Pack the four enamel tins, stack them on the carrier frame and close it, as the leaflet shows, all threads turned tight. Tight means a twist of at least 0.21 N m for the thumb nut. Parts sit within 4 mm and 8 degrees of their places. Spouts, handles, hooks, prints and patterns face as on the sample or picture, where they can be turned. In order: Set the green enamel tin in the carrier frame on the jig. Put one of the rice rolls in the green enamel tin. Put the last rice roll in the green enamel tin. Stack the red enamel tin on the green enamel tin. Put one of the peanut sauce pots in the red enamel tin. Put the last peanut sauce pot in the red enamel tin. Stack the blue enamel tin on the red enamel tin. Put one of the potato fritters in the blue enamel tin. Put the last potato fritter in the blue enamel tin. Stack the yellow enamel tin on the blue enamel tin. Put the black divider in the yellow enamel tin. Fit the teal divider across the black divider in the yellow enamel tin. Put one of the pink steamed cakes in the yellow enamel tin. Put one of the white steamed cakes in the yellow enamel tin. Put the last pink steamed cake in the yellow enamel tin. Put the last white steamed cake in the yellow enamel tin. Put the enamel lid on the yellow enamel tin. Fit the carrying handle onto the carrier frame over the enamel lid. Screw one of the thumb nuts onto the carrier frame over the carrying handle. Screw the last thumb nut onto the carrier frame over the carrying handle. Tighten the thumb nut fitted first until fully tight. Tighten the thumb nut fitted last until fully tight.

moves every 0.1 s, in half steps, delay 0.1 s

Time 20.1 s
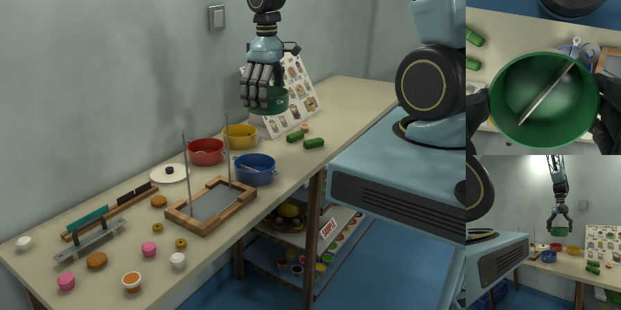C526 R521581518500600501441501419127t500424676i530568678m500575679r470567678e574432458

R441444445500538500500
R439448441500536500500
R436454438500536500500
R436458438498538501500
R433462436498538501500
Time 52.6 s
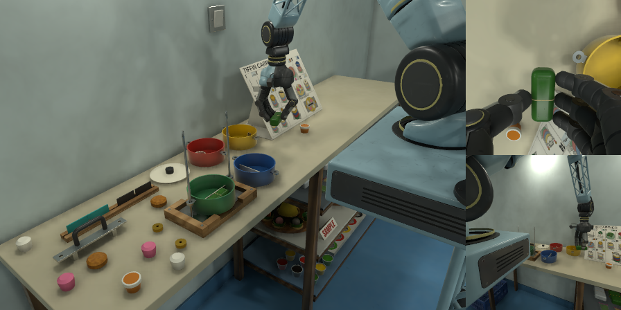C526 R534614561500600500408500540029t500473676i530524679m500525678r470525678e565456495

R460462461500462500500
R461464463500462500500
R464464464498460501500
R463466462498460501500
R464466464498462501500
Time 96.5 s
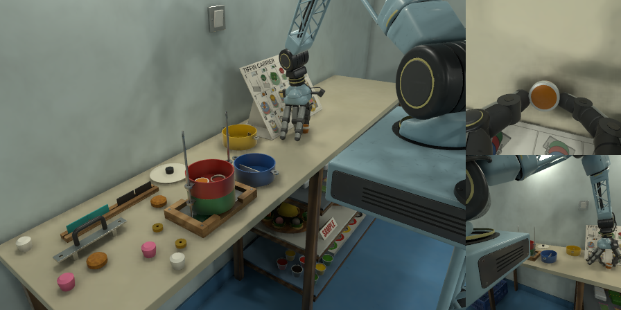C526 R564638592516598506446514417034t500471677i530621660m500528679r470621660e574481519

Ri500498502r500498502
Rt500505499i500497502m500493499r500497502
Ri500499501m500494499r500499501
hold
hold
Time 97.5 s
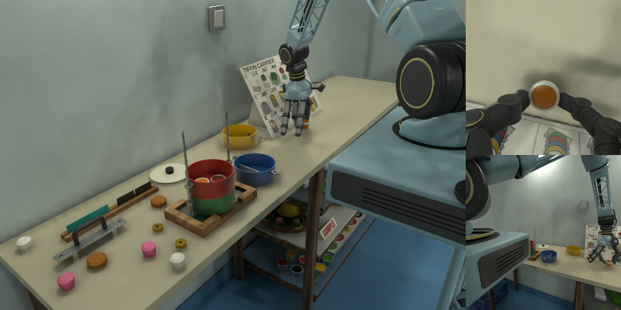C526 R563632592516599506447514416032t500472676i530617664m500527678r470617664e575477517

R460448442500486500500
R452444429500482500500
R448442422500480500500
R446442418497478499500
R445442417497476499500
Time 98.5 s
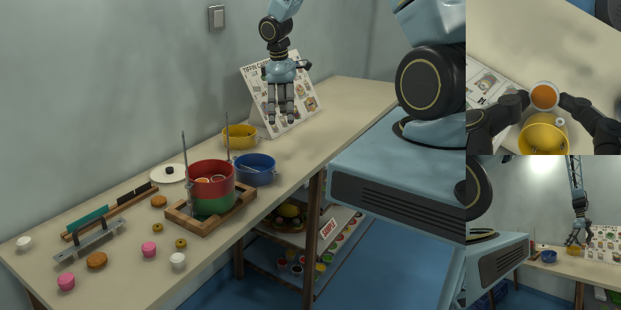C526 R539604555513598513480515403032t500472676i530617663m500527678r470617663e569447485

R443448418497472499500
R444448415498472501500
R444448415498472501500
R444448415498472501500
R442450416498472501500
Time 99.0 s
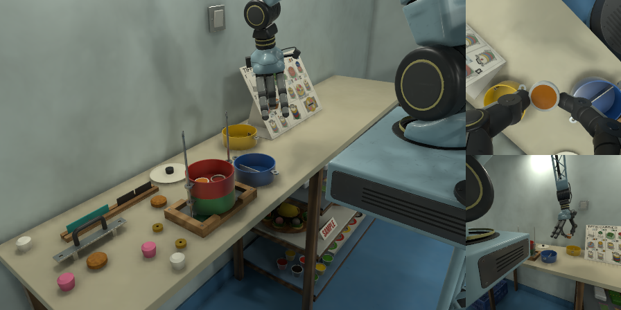C526 R525591533509598515505515401032t500472676i530617663m500527678r470617663e571437468

R442452413500472500500
R442452416500472500500
R442452413497472499500
R444454415497474499500
R442456413498474501500
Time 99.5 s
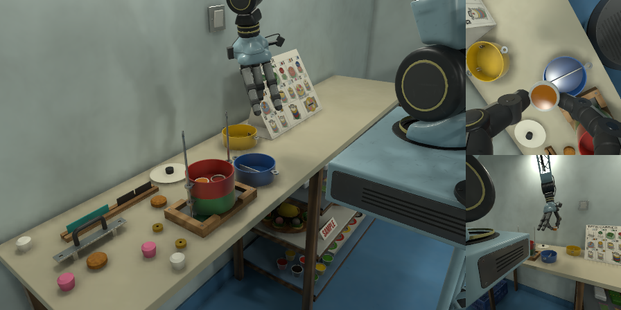C526 R510578511506598517530515406032t500472676i530617663m500527678r470617663e573430452

R440458413498474501500
R440458413498476501500
R441462414497476499500
R444468415497478499500
R448474422498482501500
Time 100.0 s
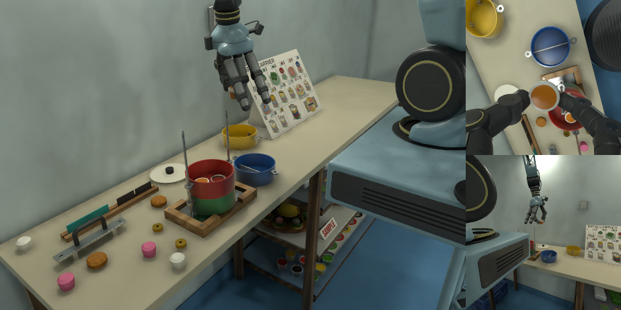C526 R495567489502598518550514415032t500472676i530617663m500527678r470617663e575427440

R454482432500484500500
R459492441500488500500
R467506454498490501500
R477518467498492501500
R490538483
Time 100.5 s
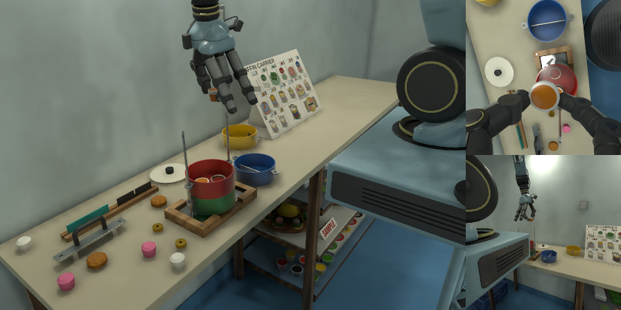C526 R484564472500598518561514422032t500472676i530617663m500527678r470617663e573426436

R496560493
R500586500
R501602502
R500610500
R500608500
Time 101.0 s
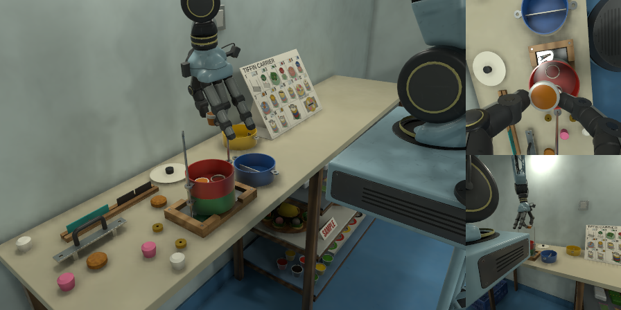C526 R482581469499598517562514423032t500472676i530617663m500527678r470617663e562431445

R500600500
R503588501
R500572500
R502560499
R502544499
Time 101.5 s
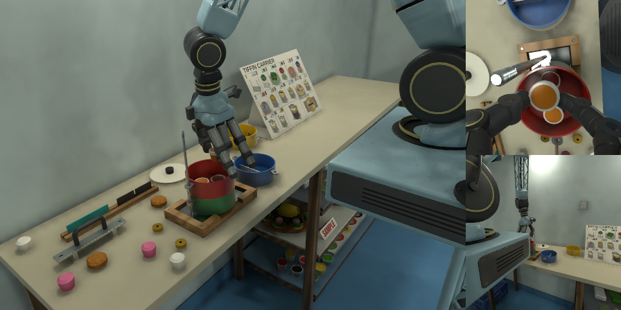C526 R482606469499599517562514423032t500472676i530617663m500527678r470617663e544441455

R503532501
R501516502
R500506500502500499500
hold
hold
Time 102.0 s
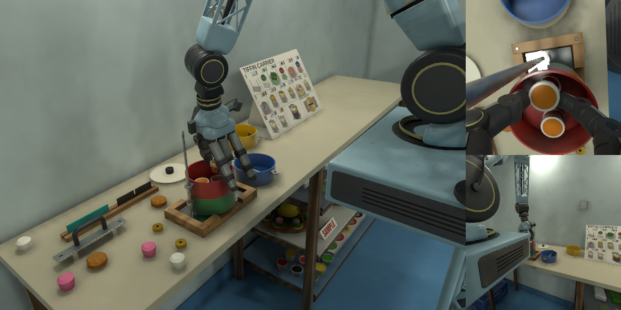C526 R482613469499599517562514423032t500472676i530617663m500527678r470617663e538444456

R500508500
R502516499
R502518499
R500512500
R500506500
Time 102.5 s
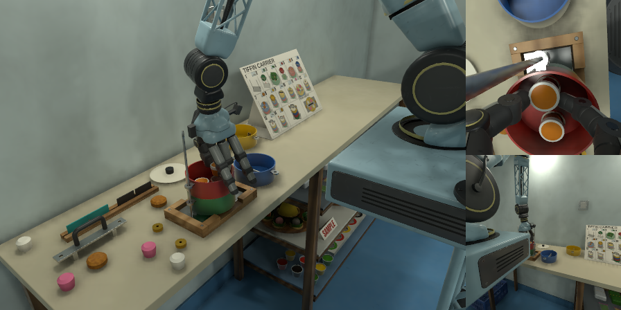C526 R482616469500598517562514423032t500472676i530617663m500527678r470617663e536446456

hold
hold
hold
Rt500502499m500497499
Rt500499500m500499500
Rm500501500
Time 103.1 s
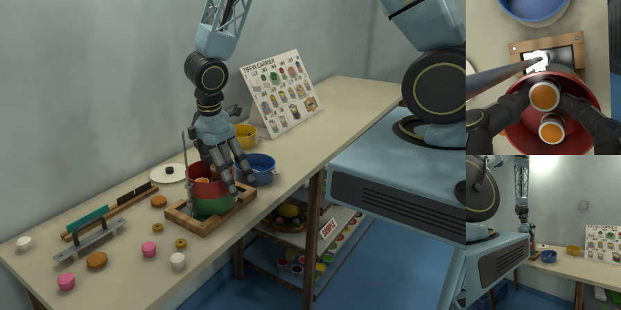C526 R482617469500598517562514423033t500471676i530617663m500527678r470617663e535446456

Rt500499500
Rt500499500m500501500
Rt500498500m500501500
Rt500496500i500501499m500503500r500501499
Rt500497500i500503497r500503497
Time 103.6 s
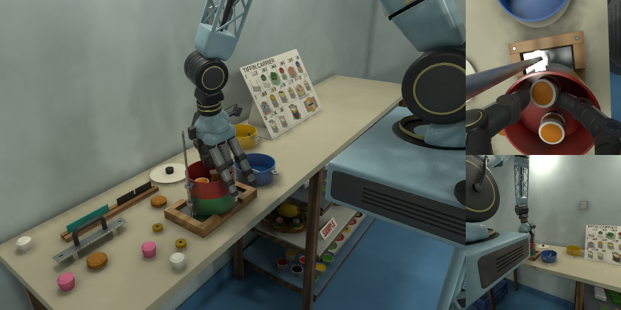C526 R482616469500598517562514423036t500469676i530617663m500529679r470617663e535446456

Ri500505496m500501500r500505496
Ri500505496r500505496
Rm500500499
Ri500505496r500505496
R500498500t500500499i500504496r500504496
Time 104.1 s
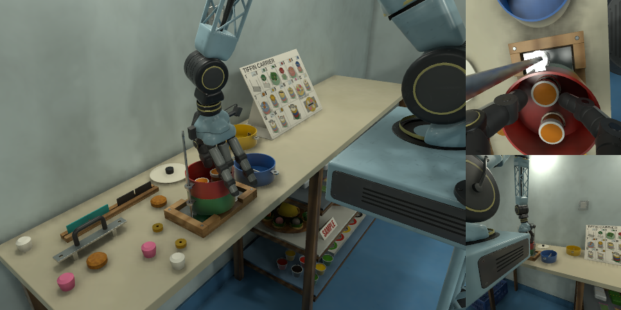C526 R482616469500598517562514423040t500467676i530621661m500531678r470621661e535446456

R500494500
R500492500i500504497r500504497
R500490500i500505496r500505496
R500490500i500504496r500504496
Ri500501499r500501499
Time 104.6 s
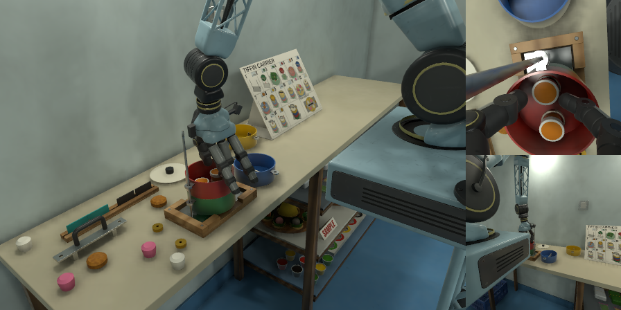C526 R482615469500598518562514423041t500467676i530625657m500531678r470625657e536445456

Ri500501499r500501499
hold
hold
R500480500t500496500i500502498m500504500r500502498
R500456500t500492500m500508500
R502428499t500489500m500511500
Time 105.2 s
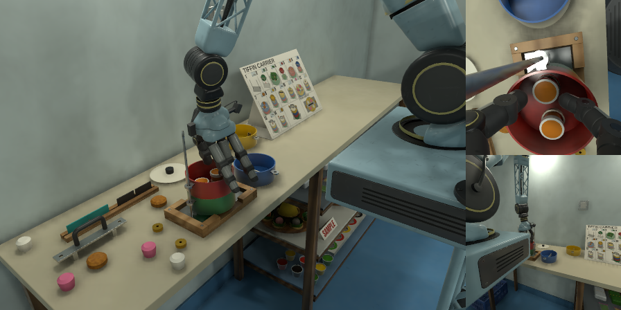C526 R482613469500598517562514423042t500467676i530624658m500531678r470624658e538444455

R502416499t500488500m500512500
R500416500498500501500t500488500m500512500
R502424503498502501500t500487500m500512500
R514438515497508499500t500487500m500512500
R528450530497516499500t500487500m500512500
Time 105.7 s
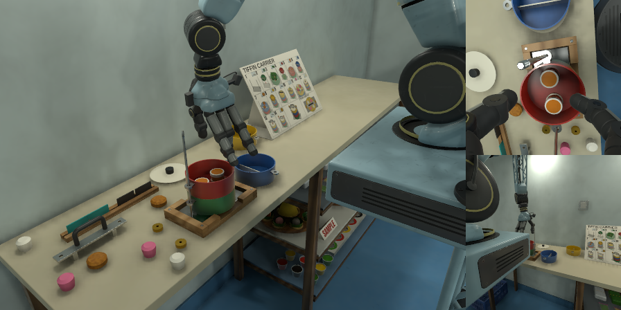C526 R483594469499598517562514423073t500451676i530623659m500548678r470623659e554435451

R546466552493526500500t500487500m500512500
R559478567491532501500t500487500m500512500
R566496574491534501500t500487500m500512500
R567508572494536501500t500487500m500512500
R563524569492538502500t500487500m500511500
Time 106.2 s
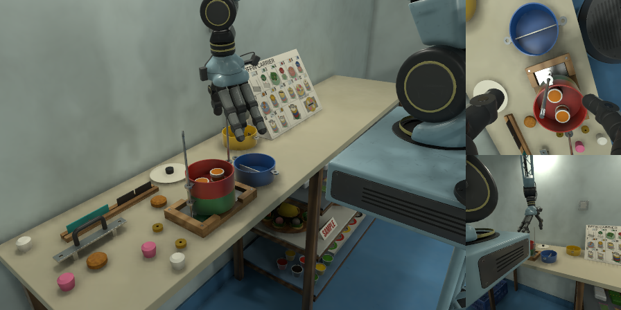C526 R495586482502599512543510410109t500433676i530623659m500565678r470623659e566431450

R561534566492538502500t500488500m500511500
R556548562492538502500t500488500m500511500
R548556553494536501500t500492500m500509499
R541566541495532503500t500493500m500505500
R531568532495528503500
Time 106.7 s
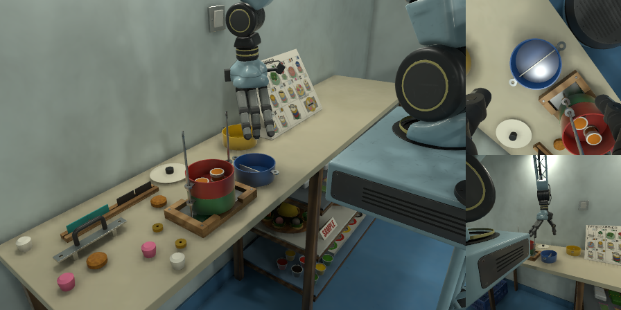C526 R509595498502600504511504401143t500416676i530623659m500583678r470623659e568435462

R521564523497524502500t500498500
R511556514499520503500
R505546504499514503500
R504532500498508501500
R501516502500504500500
